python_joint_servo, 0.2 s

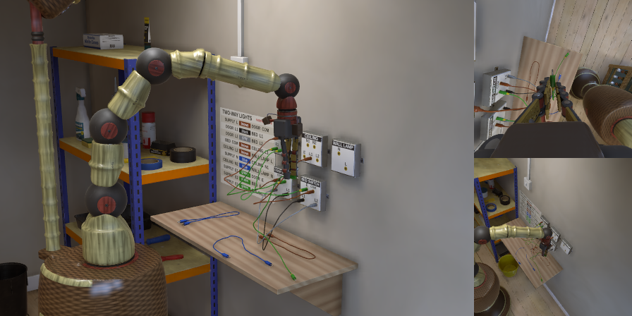R joints 43 5 23 78 -2 72 50, 451 -403 319, 0 -5 -100, -100 4 0, 10. Torso joints 198. Base. Camera -1266 -1382 854, 80 55 -24, 57 -82 0
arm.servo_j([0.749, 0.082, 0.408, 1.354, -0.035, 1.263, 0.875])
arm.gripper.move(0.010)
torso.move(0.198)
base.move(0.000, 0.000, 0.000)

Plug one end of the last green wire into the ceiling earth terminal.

arm.servo_j([0.696, 0.109, 0.371, 1.302, -0.024, 1.318, 0.593])
arm.gripper.move(0.000)
